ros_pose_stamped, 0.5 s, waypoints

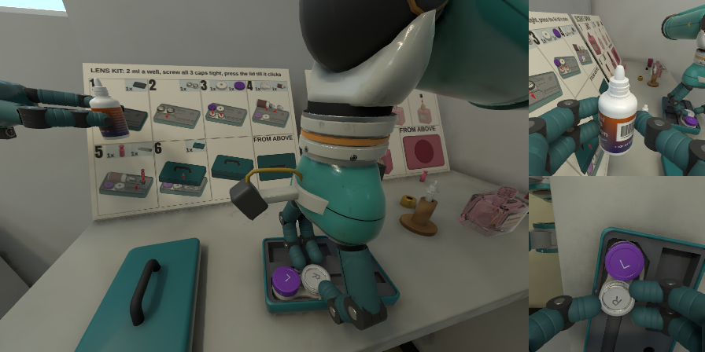R 305 -109 28, 0 0 -100, 100 4 0, 22, tips 0 -21 130, 12 17 131, -12 19 131. L 501 131 184, 6 -98 -18, -100 -6 -1, 26, tips 0 22 145, 12 -21 146, -12 -21 146. Base. Head -14 26. Camera 194 -23 217, 87 -22 -44, -25 -97 0
right_pose: {position: {x: 0.3047, y: -0.1094, z: 0.0282}, orientation: {x: 0.692, y: 0.722, z: -0.002, w: 0.001}}
right_gripper: {position: 0.0220}
right_thumb: {thumb_x: 0.0000, thumb_y: -0.0210, thumb_z: 0.1298}
right_index: {index_x: 0.0115, index_y: 0.0175, index_z: 0.1311}
right_middle: {middle_x: -0.0115, middle_y: 0.0187, middle_z: 0.1308}
left_pose: {position: {x: 0.5009, y: 0.1309, z: 0.1837}, orientation: {x: 0.559, y: -0.529, z: 0.467, w: 0.435}}
left_gripper: {position: 0.0257}
left_thumb: {thumb_x: 0.0000, thumb_y: 0.0217, thumb_z: 0.1450}
left_index: {index_x: 0.0115, index_y: -0.0211, index_z: 0.1463}
left_middle: {middle_x: -0.0115, middle_y: -0.0210, middle_z: 0.1463}
base: {forward: 0.0000, left: 0.0000, turn_left: 0.000}
head: {pan: -0.249, tilt: 0.450}

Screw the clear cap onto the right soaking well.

right_pose: {position: {x: 0.3047, y: -0.1094, z: 0.0282}, orientation: {x: 0.749, y: 0.663, z: -0.002, w: 0.000}}
right_gripper: {position: 0.0071}
right_thumb: {thumb_x: 0.0000, thumb_y: -0.0140, thumb_z: 0.1258}
right_index: {index_x: 0.0115, index_y: 0.0122, index_z: 0.1287}
right_middle: {middle_x: -0.0115, middle_y: 0.0133, middle_z: 0.1285}
left_pose: {position: {x: 0.5009, y: 0.1308, z: 0.1839}, orientation: {x: 0.559, y: -0.529, z: 0.467, w: 0.435}}
left_gripper: {position: 0.0112}
left_thumb: {thumb_x: 0.0000, thumb_y: 0.0094, thumb_z: 0.1406}
left_index: {index_x: 0.0115, index_y: -0.0130, index_z: 0.1443}
left_middle: {middle_x: -0.0115, middle_y: -0.0102, middle_z: 0.1427}
base: {forward: -0.0007, left: 0.0001, turn_left: 0.000}
head: {pan: -0.249, tilt: 0.448}
